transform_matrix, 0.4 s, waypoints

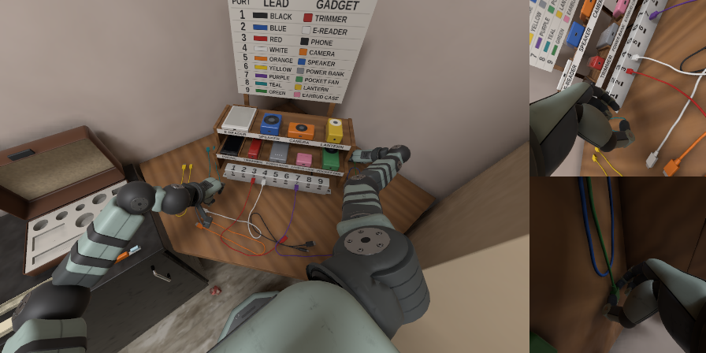R 367 -727 801, 39 -41 -82, 74 68 1, 5, tips 15 26 90, 15 50 92, 5 37 57, -9 34 51. L 483 -100 901, 18 -4 -98, -42 90 -12, 11, tips 14 -22 91, 14 -56 92, 6 -36 62, -9 -34 55. Base. Head -35 52. Camera 116 -45 1436, 51 -35 -78, -57 -82 0
right matrix: -0.556 0.736 0.387 0.367 0.609 0.677 -0.414 -0.727 -0.566 0.005 -0.824 0.801; gripper: 0.005; thumb: 0.015 0.026 0.090; index: 0.015 0.050 0.092; middle: 0.005 0.037 0.057; ring: -0.009 0.034 0.051
left matrix: -0.891 -0.416 0.180 0.483 -0.430 0.902 -0.043 -0.100 -0.144 -0.116 -0.983 0.901; gripper: 0.011; thumb: 0.014 -0.022 0.091; index: 0.014 -0.056 0.092; middle: 0.006 -0.036 0.062; ring: -0.009 -0.034 0.055
base: 0.000 0.000 0.000
head: -0.605 0.899

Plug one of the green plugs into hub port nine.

right matrix: -0.517 0.775 0.364 0.363 0.640 0.632 -0.437 -0.726 -0.569 0.007 -0.822 0.825; gripper: 0.000; thumb: 0.015 0.034 0.087; index: 0.017 0.042 0.087; middle: 0.005 0.037 0.054; ring: -0.009 0.035 0.049
left matrix: -0.891 -0.416 0.180 0.483 -0.430 0.902 -0.044 -0.101 -0.144 -0.117 -0.983 0.901; gripper: 0.012; middle: 0.006 -0.037 0.061
